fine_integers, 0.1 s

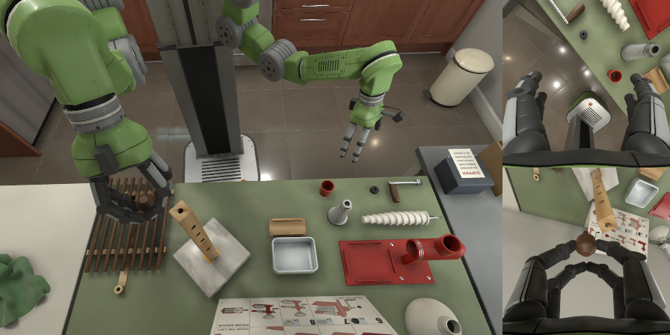R 663 -32 471, 42 7 -90, -21 98 -2, 23, tips 19 -19 146, 18 20 146, -18 5 141, -18 -5 141. L 401 489 210, 15 13 -98, 71 -71 2, 126, tips 18 74 147, 18 -74 147, -18 -74 147, -18 74 147. Base. Camera 831 125 854, -50 4 -86, 11 99 -2
66300,-3202,47051,-2946,26839,339,2275,1854,-1918,14580,1842,1957,14598,-1842,543,14095,-1842,-543,14107,40136,48923,21000,-28337,-11758,-2916,12610,1842,7400,14657,1842,-7407,14654,-1842,-7407,14654,-1842,7408,14654,0,0,0

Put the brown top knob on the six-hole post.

65957,239,47175,-3568,26679,812,780,1852,115,13705,1842,-930,13307,-1842,-763,13433,-1842,646,13459,40149,48922,20995,-28339,-11756,-2912,12610,1842,7401,14657,1842,-7409,14653,-1842,-7409,14653,-1842,7408,14653,0,1,0
